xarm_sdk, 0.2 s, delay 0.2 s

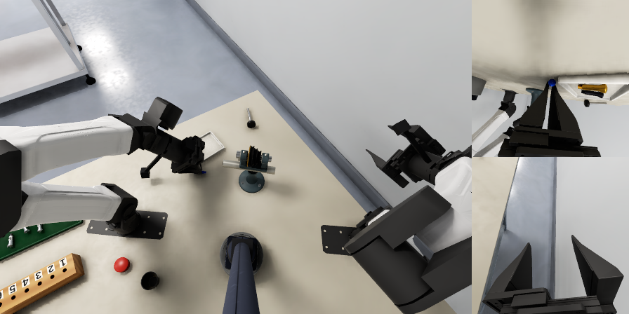R 287 -335 925, 78 20 -60, 59 -55 59, 75. L 220 139 814, 6 -68 -73, 100 10 -1, 7. Camera -93 5 1430, 51 4 -86, 8 -100 0
right.set_servo_cartesian([287.2, -334.9, 924.6, 135.6, -32.9, 75.1])
right.set_gripper_position(850)
left.set_servo_cartesian([219.7, 139.3, 813.6, -179.0, 42.7, 96.2])
left.set_gripper_position(78)

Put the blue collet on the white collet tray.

left.set_servo_cartesian([227.8, 133.9, 833.3, -180.5, 43.4, 97.5])
left.set_gripper_position(0)
